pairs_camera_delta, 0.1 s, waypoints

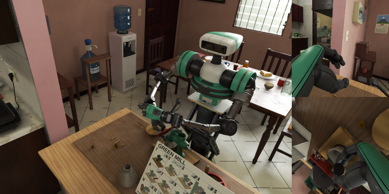R 109 199 1381, 60 39 -70, -20 92 35, 25, tips 15 27 124, 23 66 125, 6 68 125, -10 43 56, -22 42 51. L 4 70 1235, -40 3 92, 83 43 35, 30, tips 15 -24 125, 23 -69 126, 6 -70 126, -10 -40 66, -21 -39 60. Base. Camera 1026, 4 -85 -52

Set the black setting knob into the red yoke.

R: position x=+5 y=+4 z=-5 grip=-14 thumb thumb_x=+2 thumb_y=+17 thumb_z=-5 index index_x=+0 index_y=-8 index_z=-2 middle middle_x=+1 middle_y=-8 middle_z=-3 ring ring_x=+0 ring_y=+0 ring_z=+0 little little_x=+0 little_y=+0 little_z=+0 | L: position x=+0 y=+0 z=+0 rotation rx=-0.5 ry=+0.0 rz=+0.0 grip=-1 thumb thumb_x=+0 thumb_y=+0 thumb_z=+0 index index_x=+0 index_y=+0 index_z=+0 middle middle_x=+0 middle_y=+0 middle_z=+0 little little_x=+0 little_y=+0 little_z=+0 | base forward=+0 left=+0 turn_left=+0.0
